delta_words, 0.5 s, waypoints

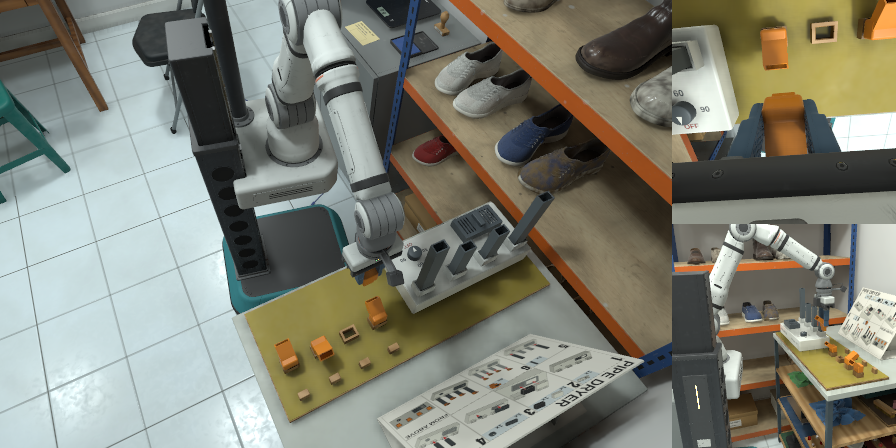R 87 862 421, 0 100 -1, -89 0 -45, 35. Base. Camera 1044, 2 84 53, 100 -2 0

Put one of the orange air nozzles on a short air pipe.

R right 147 up 62 away 93 tipaway 0 close 34 B500500500
